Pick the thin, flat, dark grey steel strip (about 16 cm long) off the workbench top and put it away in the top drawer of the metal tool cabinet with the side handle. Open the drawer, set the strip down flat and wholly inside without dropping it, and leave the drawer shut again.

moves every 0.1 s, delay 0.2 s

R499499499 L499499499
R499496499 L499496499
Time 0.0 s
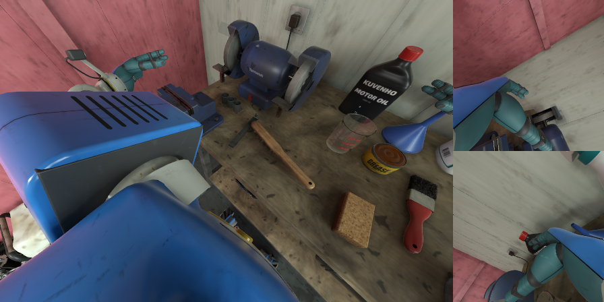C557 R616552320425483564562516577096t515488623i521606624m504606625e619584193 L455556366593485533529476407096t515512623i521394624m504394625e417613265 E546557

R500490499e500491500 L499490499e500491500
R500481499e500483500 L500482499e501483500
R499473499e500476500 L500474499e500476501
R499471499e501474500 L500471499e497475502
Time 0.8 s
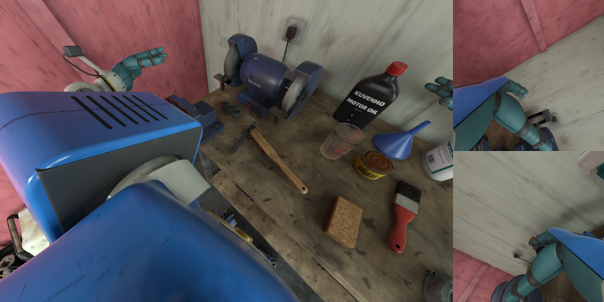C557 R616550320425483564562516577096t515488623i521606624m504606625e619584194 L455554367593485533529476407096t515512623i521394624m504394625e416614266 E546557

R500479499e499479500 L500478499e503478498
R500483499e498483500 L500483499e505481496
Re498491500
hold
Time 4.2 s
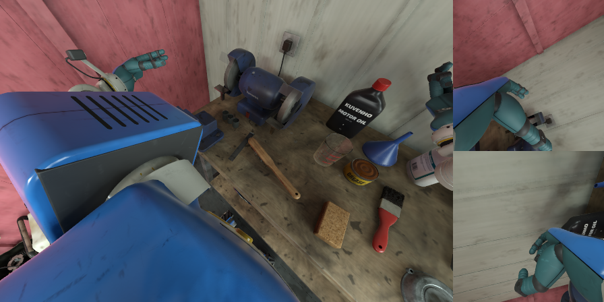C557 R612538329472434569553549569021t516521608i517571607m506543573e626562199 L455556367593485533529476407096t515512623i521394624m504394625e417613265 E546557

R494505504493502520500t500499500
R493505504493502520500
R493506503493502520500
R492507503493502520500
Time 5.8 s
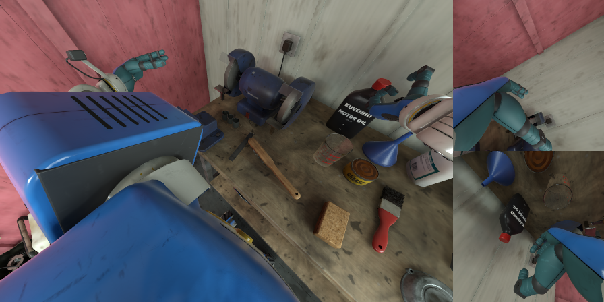C557 R603554334540476589479592534025t516519606i516574607m506544575e626546214 L455556367593485533529476407096t515512623i521394624m504394625e417613265 E546557

R486510498490505518500
R486510497490506518500
R486510496490506518500
R485511496490506518500
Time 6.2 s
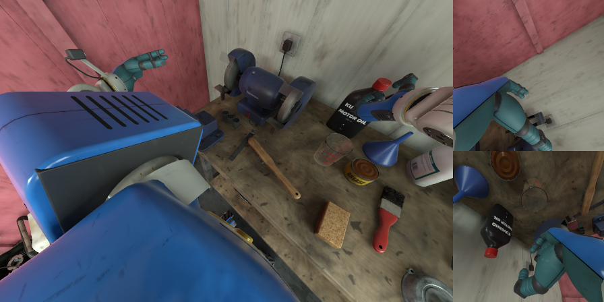C557 R598559334549498587459588525025t516519606i516574607m506544575e625545219 L455556367593485533529476407096t515512623i521394624m504394625e417613265 E546557

R485510496490506517500
R484511496489507516500
R484511495489508516500
R483511494489508516500
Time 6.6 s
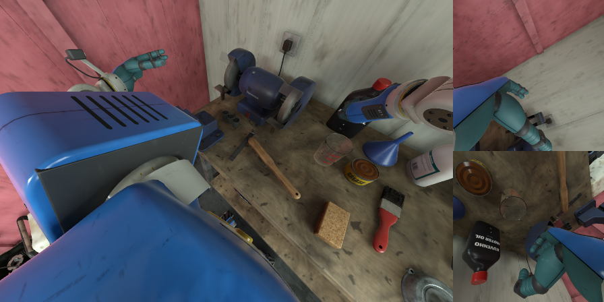C557 R592565333553522582440578517025t516519606i516574607m506544575e624545224 L455556367593485533529476407096t515512623i521394624m504394625e417613265 E546557

R483510494489508516500
R482510494488508516500
R482511494488509516500 L500498498
R481511494488509515500
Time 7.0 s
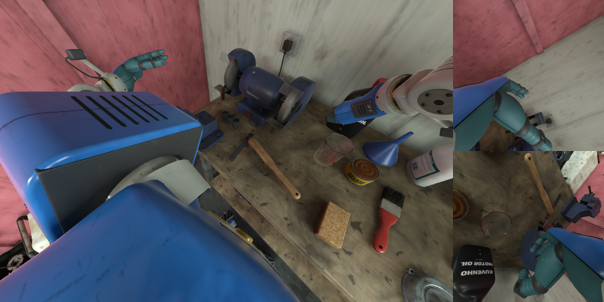C557 R586570331554545571426566514025t516519606i516574607m506544575e622545230 L455556367593485533529476407096t515512623i521394624m504394625e417613265 E546557

R480511494489510515500
R479511495489510514500
R479511494488510514500
R479511494488511514500
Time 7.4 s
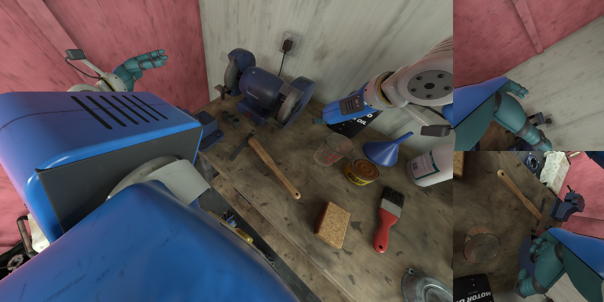C557 R579576329550566556416552514025t516519606i516574607m506544575e619547236 L455556366593485533529476407096t515512623i521394624m504394625e417613265 E546557

R477511494488511513500
R476513495488512513500
R475513495488512513500
R474514496488512513500
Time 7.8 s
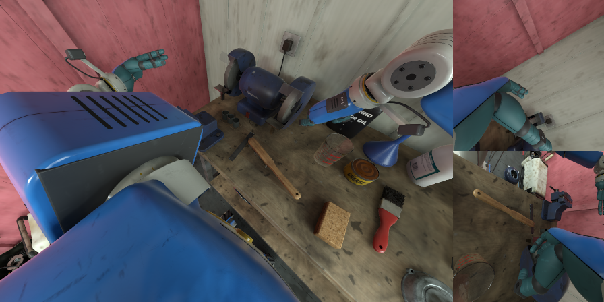C557 R570581326543582537410539519025t516519606i516574607m506544575e616550241 L455556366593485533529476407096t515512623i521394624m504394625e417613265 E546557

R472515497489512513500
R469517499490513513500
R467518500491514513500
R463520502493514513500
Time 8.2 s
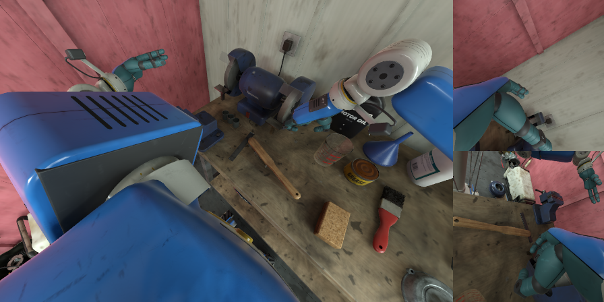C557 R559588324532593516408527529025t516519606i516574607m506544575e612554247 L455556366593485533529476407096t515512623i521394624m504394625e417613265 E546557

R461523505494514514500
R459526507497514514500
R460526509500514513500
R470519507501510509500
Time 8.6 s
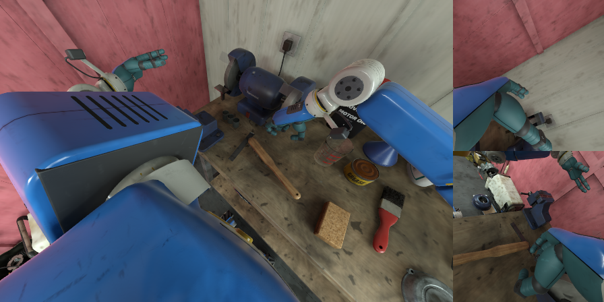C557 R545596325517599501411514544025t516519606i516574607m506544575e607561251 L455556366593485533529476407096t515512623i521394624m504394625e417613265 E546557

R484509504501505505500
hold
hold
hold
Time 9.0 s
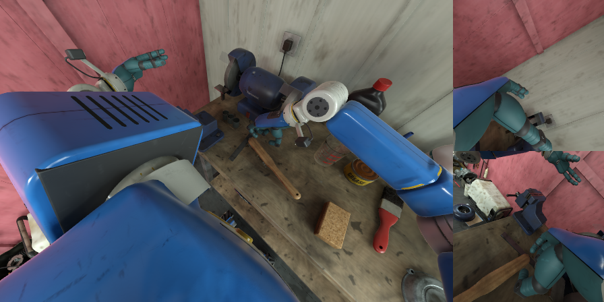C557 R533604328504600499417504556025t516519606i516574607m506544575e602569253 L455556366593485533529476407096t515512623i521394624m504394625e417613265 E546557

hold
hold
R500498497
R500497497
hold
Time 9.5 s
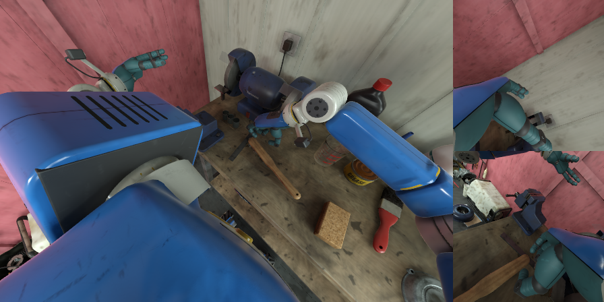C557 R533604328503600499417503556025t516519606i516574607m506544575e602570253 L455556366593485533529476407096t515512623i521394624m504394625e417613265 E546557

hold
hold
R492501501i500499500
R483504504501501501500t500503499i500497499m500500499
R470508507501502502500t500501500i500499500
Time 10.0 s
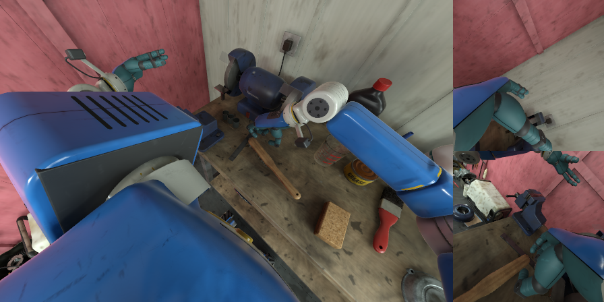C557 R533604328503600499417503556025t516519606i516574607m506544575e602570253 L455556366593485533529476407096t515512623i521394624m504394625e417613265 E546557

R464511509501503502500t500504499i500497499
R463518509500502502500t501501501i500500501
R471525508t500501500i500497500
R483532504500501501500t500499501i500501501m500500501
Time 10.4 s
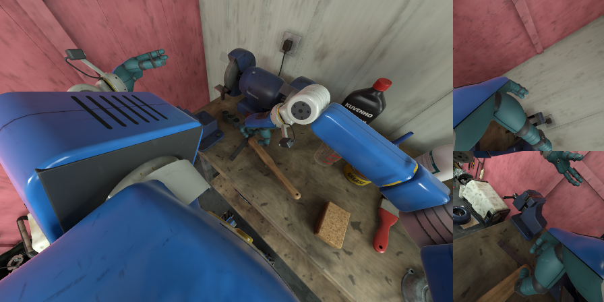C557 R523607331501600500418501557022t516521606i517573607m506544574e597572257 L455556366593485533529476407096t515512623i521394624m504394625e417613265 E546557

R493534500e493515497
R499529498
R501521498501500500500
R501515499
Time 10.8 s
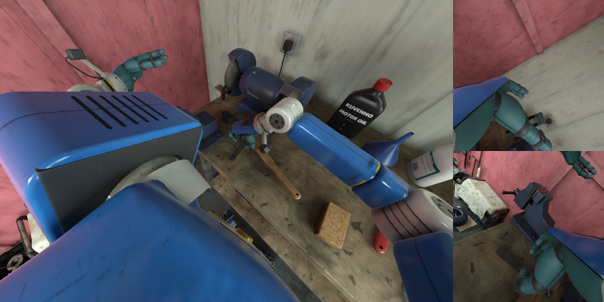C557 R515619333500600499419501559021t516521607i517572608m506544574e591577259 L455556366593485533529476407096t515512623i521394624m504394625e418613265 E546557

R500512499
hold
hold
R500501498
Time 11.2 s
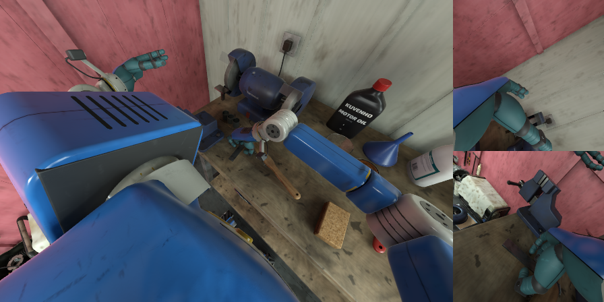C557 R515626333500600500419500559022t516521607i517573608m506544575e590580258 L455556366593485533529476407096t515512623i521394624m504394625e418613265 E546557

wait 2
R500500498t501500500
R500499498t501505500i500496501
hold
Ri501495501
Ri500495500
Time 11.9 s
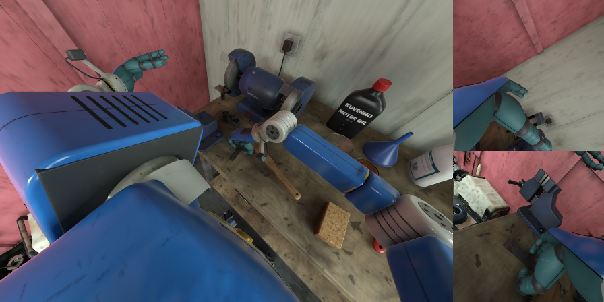C557 R515627333500600500419500559019t517523607i517571607m506544575e590581258 L455556366593485533529476407096t515512623i521394624m504394625e418613265 E546557

Rt500502500i501495500
Ri500495500
Rt500502500i500495501
Rt500503500i500495501
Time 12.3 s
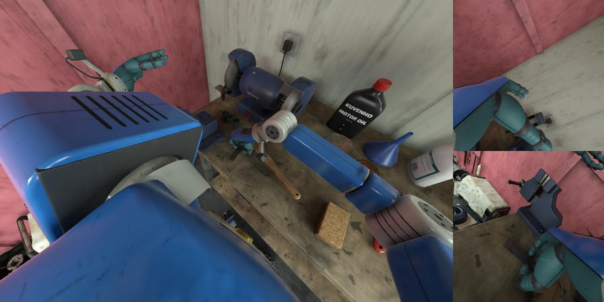C557 R515627333500600500419500559013t517527607i518565607m506544575e590581258 L455556366593485533529476407096t515512623i521394624m504394625e418613265 E546557

Rt500504500i500498500
Ri500501500
Rt500500499i500498499
Rt501502498i501495498m500500498
R500498499t501501499m500500497
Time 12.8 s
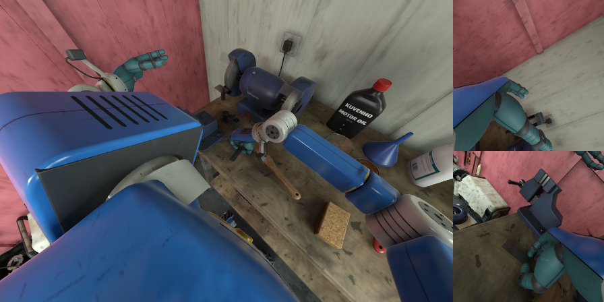C557 R515627333500600500419500559008t517530607i518562608m506544575e590581258 L455556366593485533529476407096t515512623i521394624m504394625e418613265 E546557

R499495499t501502499m500500497
R498489499t500503499m500500497
R496481499t500504498i501494498m500500497
R495474497t500505498i501493498m500500497
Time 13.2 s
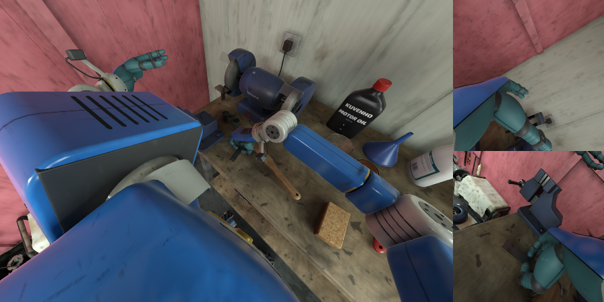C557 R515626333500600500419500559007t518530606i518561608m506544572e590580258 L455556366593485533529476407096t515512623i521394624m504394625e418613265 E546557

R492465494t500505497i501492497m500500497
R490458491
R488452489t500507496i502491495m500500497
R488452488
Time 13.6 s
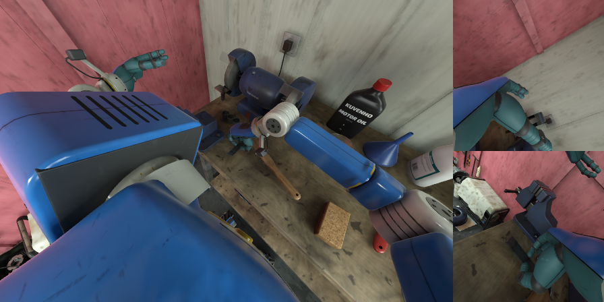C557 R513618332500600500419500559007t518530607i518561609m506544568e590577260 L455556366593485533529476407096t515512623i521394624m504394625e418613265 E546557

R491451487501501500500
R496452487502502501500t499508496i501490495m500501498
R510453485505506502500t500509495
R525459482507509503500
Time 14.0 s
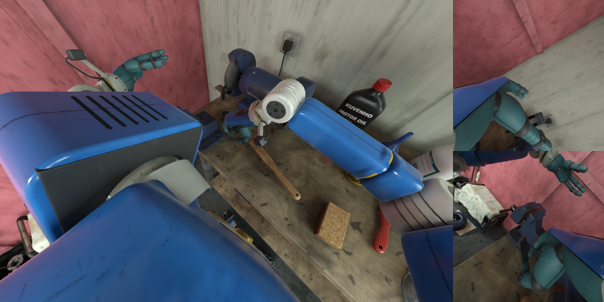C557 R509600328500600500419500559006t518531607i519560608m506544566e591569263 L455556366593485533529476407096t515512623i521394624m504394625e418613265 E546557

R540470481509512503500
R550481481511514504500i502490494m500500499
R556487483512516504500
R556490483512516504500
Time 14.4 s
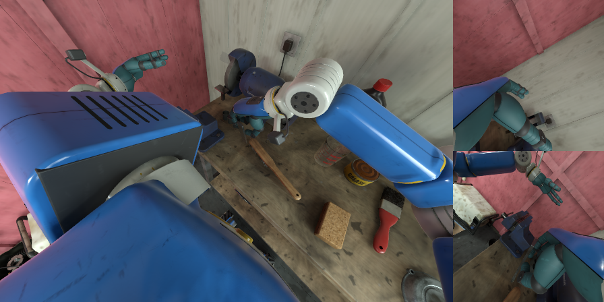C557 R517585323498600509426492567006t518531607i518560609m506545564e600565257 L455556366593485533529476407096t515512623i521394624m504394625e418613264 E546557

R556491483512516504500
R556491483512516503500
R556491484512515503500
R556491484512515503500
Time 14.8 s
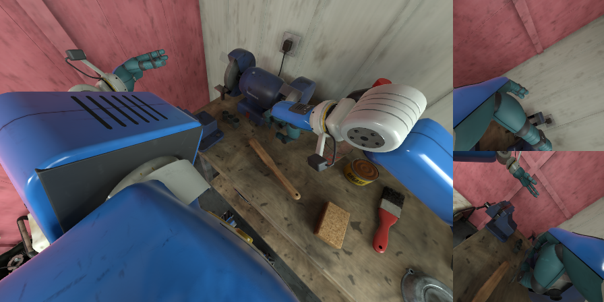C557 R538581317496596526443476578006t518531607i518560609m506545563e614570237 L455556366593485533529476407096t515512623i521394624m504394625e417613265 E546557

R556491484512516504500
R555491483513516504500
R554491484513515504500
R555492484512515504500
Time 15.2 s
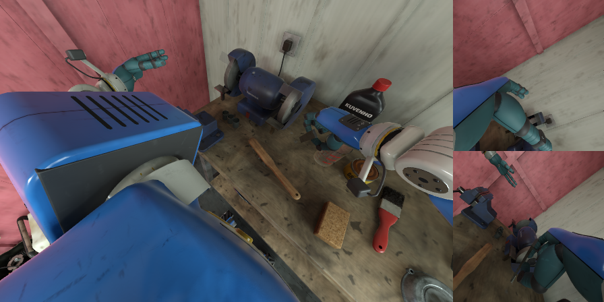C557 R560577312498591542461461583006t518531607i518560609m506545563e621576214 L455556366593485533529476407096t515512623i521394624m504394625e417613265 E546557

R555491484512516504500
R556491484512516503500
R555491484513516503500
R554492484513516503500
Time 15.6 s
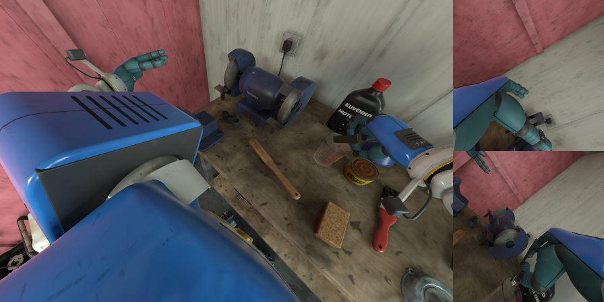C557 R581574307503583556481445582006t518531607i518560609m506545563e620581193 L455556367593485533529476407096t515512623i521394624m504394625e417613265 E546557

R554492485513516504500
R554492485512516504500
R550492486511515504500
R544493487510513503500
